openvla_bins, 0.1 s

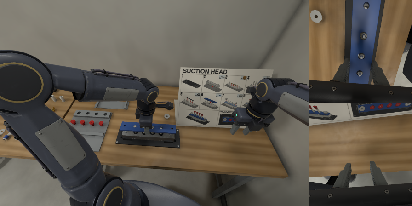R 337 113 560, 0 67 75, 100 5 -4, 40. L -30 108 638, 0 67 74, -7 74 -67, 44. Base. Camera 632, 0 -67 -74

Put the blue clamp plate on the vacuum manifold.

128 128 128 128 128 128 92 128 129 129 128 128 128 46 128 128 128
